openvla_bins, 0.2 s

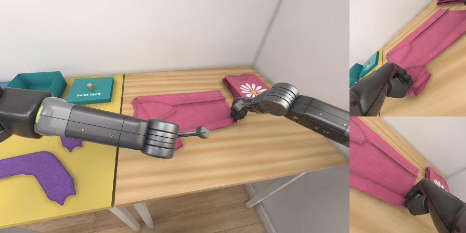R 248 9 630, -3 67 74, -17 -73 66, 0, tips 13 46 121, 17 58 125, 4 55 125, -12 50 122, -28 52 109. L -40 97 526, -3 67 74, 18 73 -66, 0, tips 14 -49 121, 23 -54 125, 4 -54 124, -12 -50 122, -28 -53 109. Base. Camera 478, 3 -68 -73

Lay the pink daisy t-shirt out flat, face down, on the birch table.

128 124 126 127 129 127 0 128 128 128 128 128 128 128 128 128 128 128 128 128 128 128 127 120 125 127 128 127 0 128 128 128 128 128 128 128 128 128 128 128 128 128 128 128 128 128 128
